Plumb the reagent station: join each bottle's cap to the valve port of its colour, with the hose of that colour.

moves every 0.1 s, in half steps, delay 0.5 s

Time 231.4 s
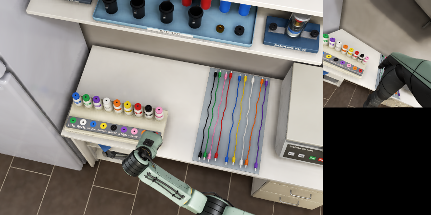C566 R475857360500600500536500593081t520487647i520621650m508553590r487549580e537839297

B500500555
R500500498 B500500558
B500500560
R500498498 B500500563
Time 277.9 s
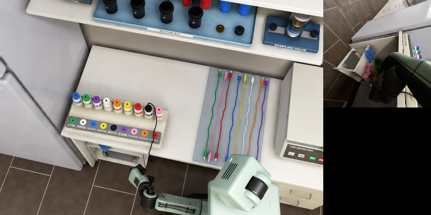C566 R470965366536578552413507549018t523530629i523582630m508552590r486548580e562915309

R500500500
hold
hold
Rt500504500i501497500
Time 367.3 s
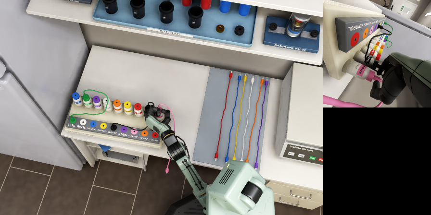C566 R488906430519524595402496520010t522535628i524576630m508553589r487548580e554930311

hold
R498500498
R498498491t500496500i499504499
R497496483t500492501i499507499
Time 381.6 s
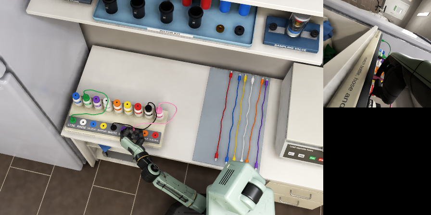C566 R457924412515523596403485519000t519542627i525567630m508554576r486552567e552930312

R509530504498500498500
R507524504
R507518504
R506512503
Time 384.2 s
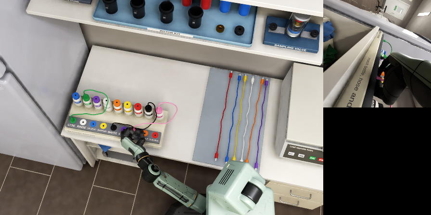C566 R457926413516524596403486519002t517541627i525569631m508554576r486552567e552930312

Rt502490502i498511500m500500507r500499507
Rt500488504i499509501m500500506r500499506
Rt499485510i498509507m500499505r500499504
Rt499485513i498508510r500499502
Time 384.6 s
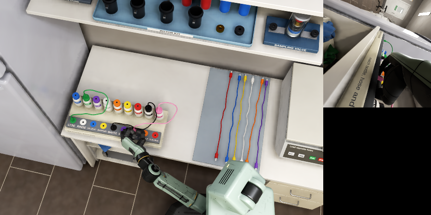C566 R458927413516524596403486519013t519533628i524577630m508553580r487550571e552930312

Rm500500502r500499501
Rt502494504m500500501
Rt503498500
Rt502500499
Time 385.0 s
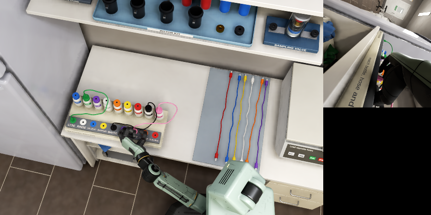C566 R458927413516524596403486519033t519519634i522591632m508553588r487549578e552930312

R500500500t502502498
R497498495t503503498
R496496489
R494494476t503503499
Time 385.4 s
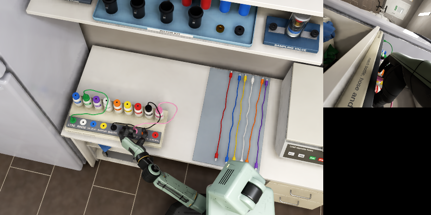C566 R458927413516523596403487519044t516511643i520596640m508553590r487548579e552930312

R491490464
R488482447t501501501
R486476434t500500501
R488474435t500500499
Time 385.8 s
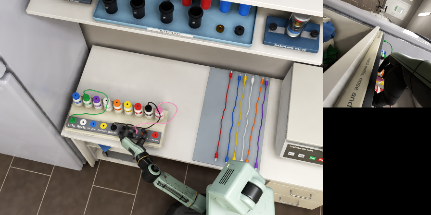C566 R457926412516524596403487519041t518514641i520596640m508553590r487548579e552930312

R490476447t500501498
R494486470t500501498
hold
hold
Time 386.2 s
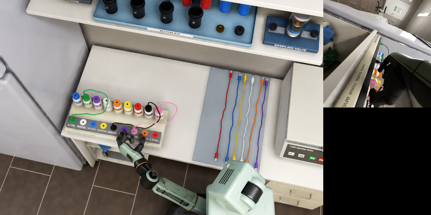C566 R455923401516524596403486519039t520516641i520596640m508553590r487548579e554930311

hold
R507494487498502498500t501502497i501498497
R514488470495506495500t502505491i502494491
R527480446489510492500t502508490i502492491
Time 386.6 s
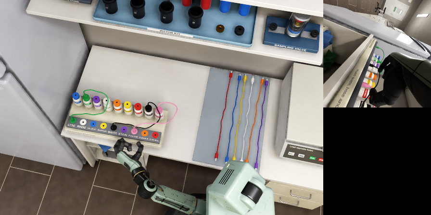C566 R454919393516524596403486519038t520517639i520596640m508553590r487548579e554930311

R540474430486514489500t501509493i501491494
R556474433484518489500t501510497i501491498
R571478451485520491500i501495500
R588486478491522494500t501505500i501495500
R601492504494524497500t500501500i500496500
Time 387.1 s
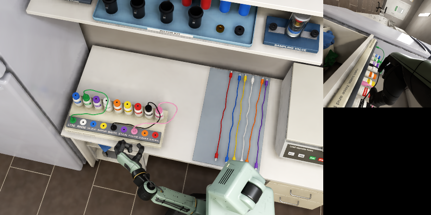C566 R456918389519526595403489523032t521521633i522591634m508553590r487548579e554930311

R606496519496526497500i500497500
R609498525498526498500t500501500
R609498525498528498500t500500499i500498499
R611500526498532498500t500506498i501492497m500500497r500500498
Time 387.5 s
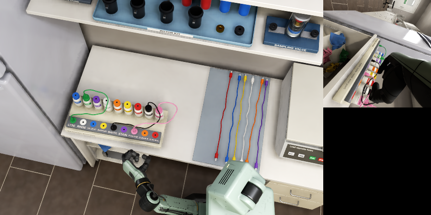C566 R470913376532533589406498535017t522531628i523582631m508552590r487548579e557930310

R611500528498536498500t500501500i500500501m499500500r500500501
R609498527500538498500t500504499i500498499m500500499r500500499
R608498529500542500500t500499501i499504501m500500502r500500501
R608498529500546500500t500499501
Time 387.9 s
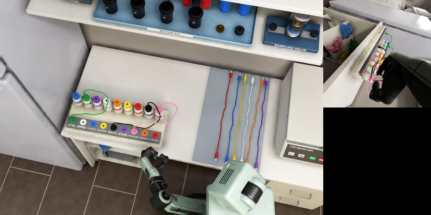C566 R494912380548535581414501551014t522533629i523579631m508552590r487548579e568929308

R606498529500548502500
R604498529500550502500
R600498530502550502500
R594498529504550503500
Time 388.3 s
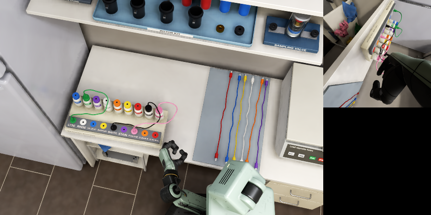C566 R519912385567536565430502571009t522536627i524575630m508552588r487548579e574928304

R585498533505550507500
R578498540509550514500
R564498549518548522500
R542498557525542529500
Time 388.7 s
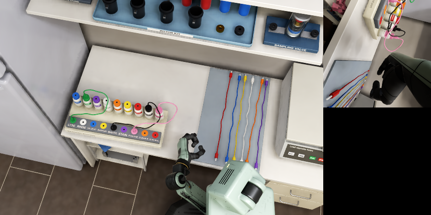C566 R543912390585538537460502592011t522535629i523578630m508552590r487548579e568929301

R526498564532538535500
R521498569535536538500
R521498571537536538500
R523500572537536538500
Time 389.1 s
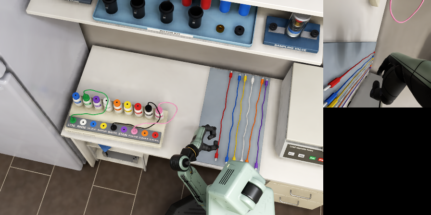C566 R561912397589545505496495600011t522535629i523578630m508552590r487548579e556930308

R522500574538536536500
R523500578538536536500
R523502580538536536500
R525504582538538534500
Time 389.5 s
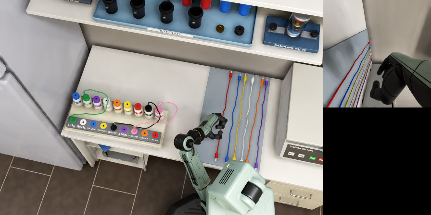C566 R566913410574567494529476593011t522535629i523578630m508552590r487548579e548929324

R525504582536540534500
R526504585534540533500
R525504589534542533500
R525506589533544531500
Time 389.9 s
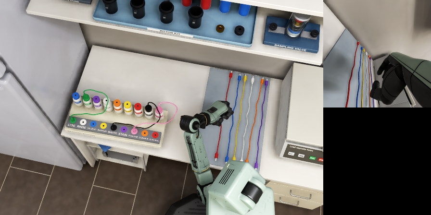C566 R570914426551586497561466572011t522535629i523578630m508552590r487548579e545926340

R527506591531546530500
R526508595527548530500
R525508591521546527500
R521512582514542521500
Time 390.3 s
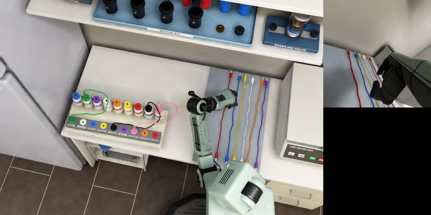C566 R574916445528595509587471540011t522535629i523578630m508552590r487548579e546919357

R518518573509536518500
R516530562506526511500
R512542551505516507500
R509552538
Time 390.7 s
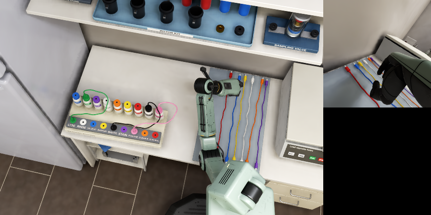C566 R578918466512597522599487502011t522535629i523578630m508552590r487548579e549907376

R507550528
R507538518
R504524511
R501512504
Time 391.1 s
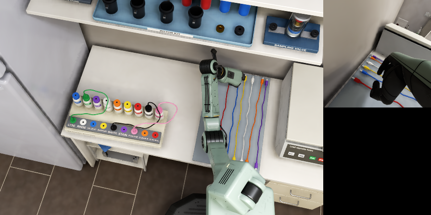C566 R582924481507597525597499478011t522535629i523578630m508552590r487548579e551895388

hold
hold
R500500502
R502504509
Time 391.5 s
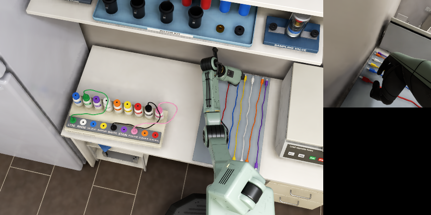C566 R583933486506596526597500476011t522535629i523578630m508552590r487548579e552892390

R505510517
R508516524498502502500
R507520528
R504520519
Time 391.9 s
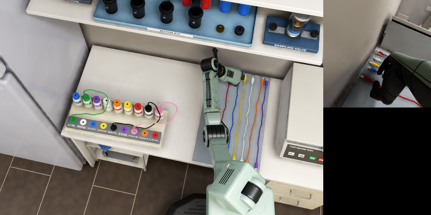C566 R583934487506596526597500476011t522535629i523578630m508552590r487548579e552892390

R500522508500500500500
R497520504
R493514503
R494512501
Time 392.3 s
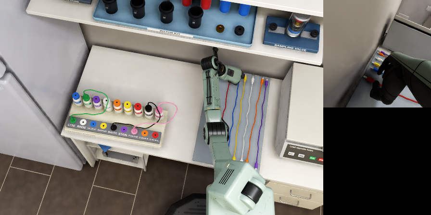C566 R584937491506597525597500475011t522535629i523578630m508552590r487548579e552886395

R496512501
hold
hold
hold
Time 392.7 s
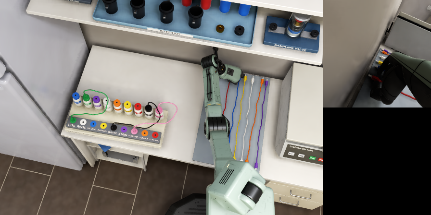C566 R584941493506597525597500475011t522535629i523578630m508552590r487548579e552884396

Rt500503500i500497500
Rt500505500i500496500
Ri501495500
Ri501495500
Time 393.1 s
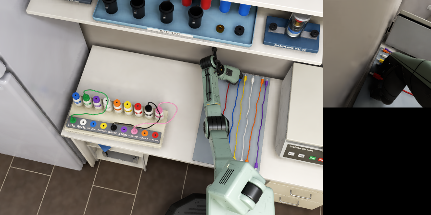C566 R583943493506597525597500475011t522535628i523578630m508552590r487548579e552883397

Ri501495500
Rt500501500i500495500
Rt500501498i500497498m500500499
R500502500t501512494i502488493m500500497r500501497
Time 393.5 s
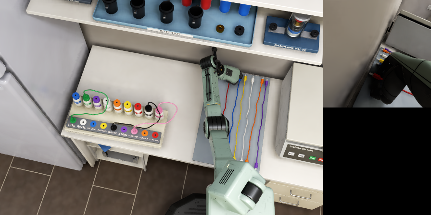C566 R583943493506597525597501475006t522538628i524575630m508552590r487548579e552883397

Rt503521488i504481487m500500496r500500496
Rt504523487i505479487m500500496
Rt504525487i505478487m500500496r500500497
Ri505477486m500500496r500500497
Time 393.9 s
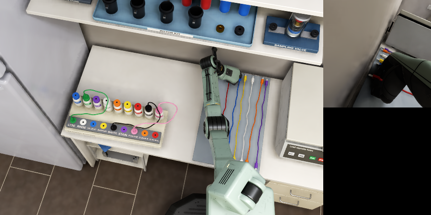C566 R583943493506597525597501475003t522539629i524570631m508552590r487548579e552883397

Rm500500496r500500497
Ri505477484m500500496r500501497
Rm500500496r500501497
hold
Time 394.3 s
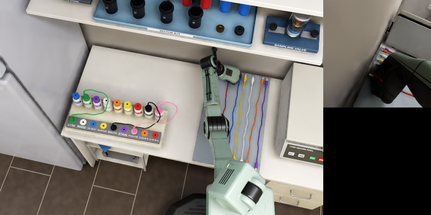C566 R584943493506597525597500475000t523542627i525569629m508552585r487548576e552883397

Rm500501497r500501497
hold
R500498500
R500484500m500501499r500502499
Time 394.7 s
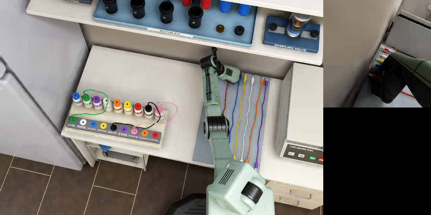C566 R584942493506597525597500475000t523542628i525569630m508553580r487549572e552883397

R500470500
R500464498
R500472500
R500486500
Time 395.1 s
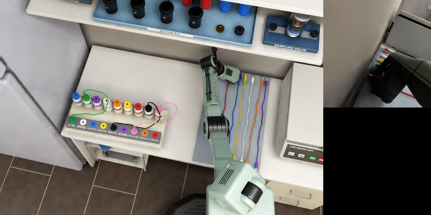C566 R583942493506597525597500475000t523543628i525569630m508554576r487550568e552883397

hold
hold
hold
R498484491
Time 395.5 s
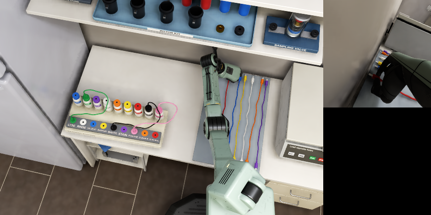C566 R583936493506597525597501475000t523543628i525569630m508554576r486552568e552884396

R496468481
R494462470500496498500
R494460460499490496500
R492460456499488496500
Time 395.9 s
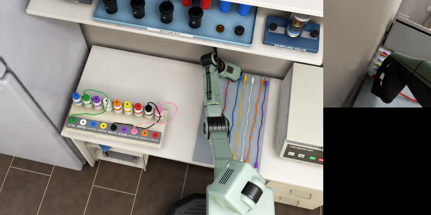C566 R583935493506597525597500475000t523543628i525569630m508554576r486552568e552884396

R492468449497482493500
R489478443494474491500
R488482437492468488500
R488484428489462484500
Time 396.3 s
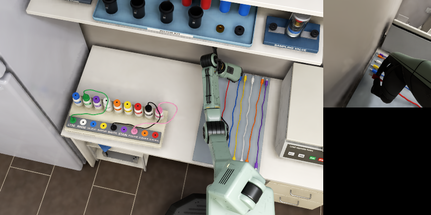C566 R582928487506597525598499479000t523543628i525569630m508554576r486552568e551892391

R486488418484458478500
R481488411476454475500
R479488408471452472500
R479488408469452470500
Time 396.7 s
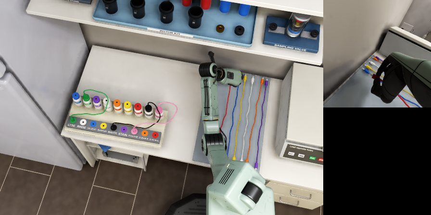C566 R580921474508597523600493497000t523543628i525569630m508554576r486552568e550904379

R479490410467454469500
R478490412463456468500
R480490415463456468500
R480492417463458468500
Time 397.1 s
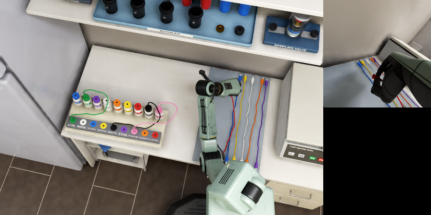C566 R577918455519597513592478533000t523543628i525569630m508554576r486552568e548916362

R480494417462460466500
R479494418462460466500
R481494421462460466500
R480494423462460466500
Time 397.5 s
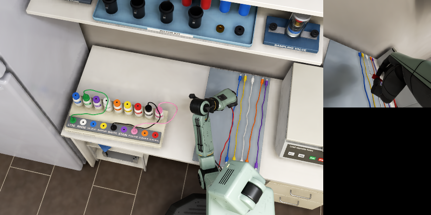C566 R573915435540592499568471568000t523543628i525569630m508554576r486552568e547924346

R478496424462460466500
R469498429468460467500t502522487i505476483
R452502434477458471500
R438504441485458475500
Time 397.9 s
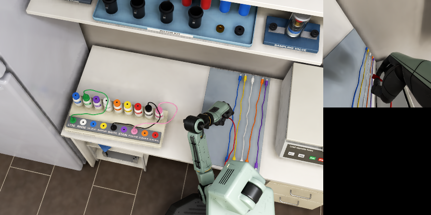C566 R570913416563577492536480591000t523543628i525569630m508554576r486552568e547928330

R430506450494462480500
R429508458499464485500
R428510459499464485500
R430510460501464486500
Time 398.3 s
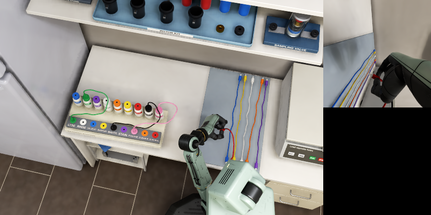C566 R563912401581558500503496600000t523543628i525569630m508554576r486552568e552930314

R432508460503464486500
R434508463503464486500
R432510462505464487500
R430510460507462487500
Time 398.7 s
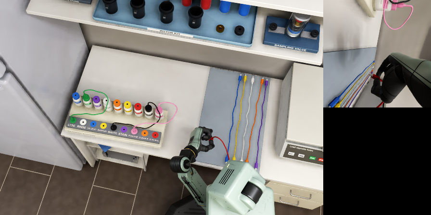C566 R548912391585547523474500597000t523543628i525569630m508554576r486552568e563930303

R430510460507462487500
R428510459507464487500
R425510459511464488500
R419512456512464490500
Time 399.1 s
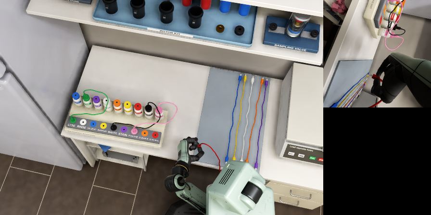C566 R533913384580536548449501586000t523543628i525569630m508554576r486552568e574928302

R408512451514462491500
R396508449514464491500
R387496462511472494500
R384482479507480497500
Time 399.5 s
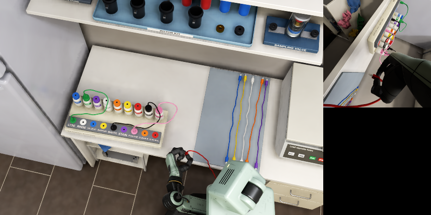C566 R517914376566525571427502568000t523543628i525569630m508554576r486552568e581927308

R382466497500486500500
R384454512496490501500
R382448518493492503500
R382446520493492503500
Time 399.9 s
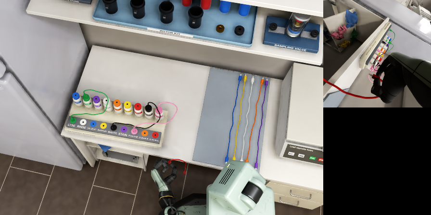C566 R495915366548513587412501548000t523543628i525569630m508554576r486552568e575928313

R382448520493492503500
R382446520493492503500
R384446520493492503500
R388448521493492503500
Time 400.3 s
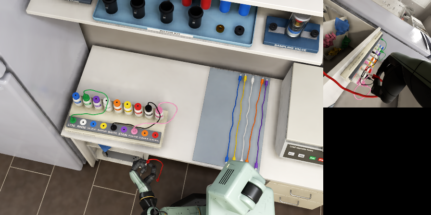C566 R470906368542515590409501542000t523543628i525569630m508554576r486552568e550930310

R414454532493494503500
R450460545496494501500
R501470567498494502500
R545480584498496502500
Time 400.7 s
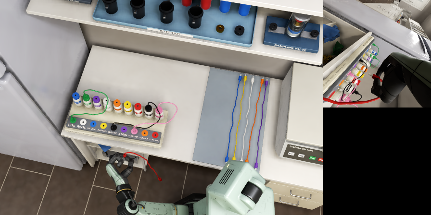C566 R445894372538520590408502538000t523543628i525569630m508554576r486552568e523925310

R569488593
R573490594
R565496592
R554502588
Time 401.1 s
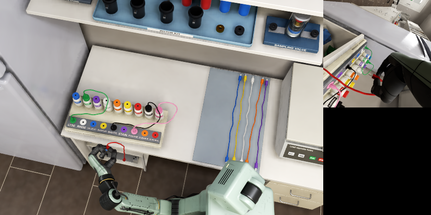C566 R434886382535524591406502535000t523543628i525569630m508554576r486552568e510920314

R542508586
R532512584
R529514583
R527516583t501522488i505476482
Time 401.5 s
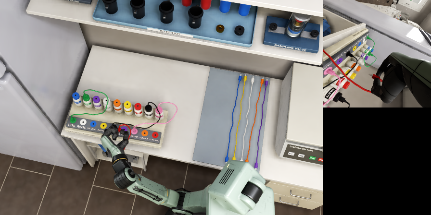C566 R449884402534525591406502534000t523543628i525569630m508554576r486552568e518923322

R525514578
R523512572
R516510554t503525485i505475483
R510508533
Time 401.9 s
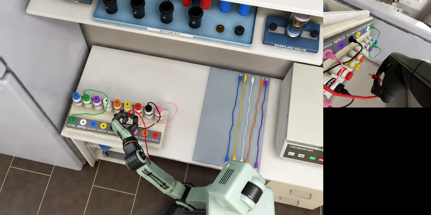C566 R457887421534525591406502535000t523543628i525569630m508554576r486552568e522924328

R505502515
hold
Rt503526485i506474482
Rt503522487i505477485m500500499r500500499
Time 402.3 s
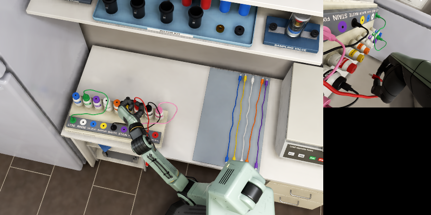C566 R462889437534525591406502535000t523543628i525569631m508554576r486552568e524923334

R500502498t502519490i504480488m500501497r500501498
R501512496502500500500t501515492i503483490r500501497
R499524494504500499500t501513494i503486492m500500499r500500499
R499538494504500499500m500499501
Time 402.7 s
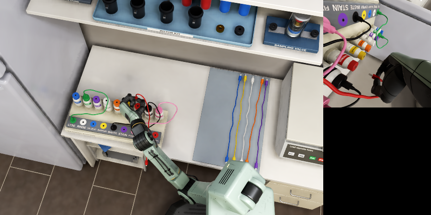C566 R463890439534524591406502535000t523543628i524568631m508554576r486552568e524923335

R501546496
R500540498i501486492m500500502r500500501
R500526500
R500512500t502515493i502484491m500500501
